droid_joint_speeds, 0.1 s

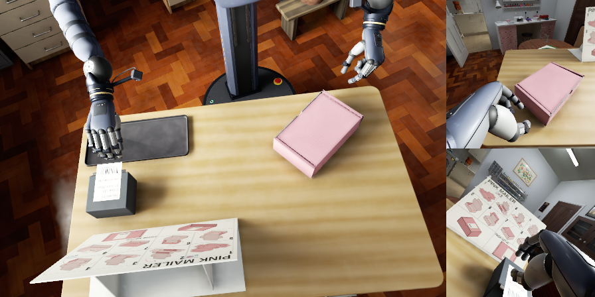R joints 88 101 -102 113 19 -22 72, 520 -517 165, 53 -8 -84, 83 -12 54, 24, tips 15 27 124, 21 66 126, 4 66 125, -13 67 121, -27 69 109. L joints 15 51 -17 131 50 -67 61, 471 178 115, 5 -55 -83, -100 -8 0, 13, tips 15 -27 124, 15 -67 126, 6 -43 74, -10 -40 66, -21 -39 60. Torso joints 706. Camera 1003 -280 943, -45 4 -89, 28 95 -10

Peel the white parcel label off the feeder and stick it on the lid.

[0.14, 0.07, -0.16, -0.49, -0.39, 0.38, 0.36, 0.75, 0.000, 0.000, 0.000, 0.000, 0.000, 0.000, 0.000, 0.000, 0.000, 0.000, 0.000, 0.000, 0.000, 0.000, 0.000, 0.00, 0.00, 0.00, 0.00, 0.00, 0.00, 0.00, 0.87, 0.000, 0.000, 0.000, 0.000, 0.000, 0.000, 0.000, 0.000, 0.000, 0.000, 0.000, 0.000, 0.000, 0.000, 0.000, 0.000]
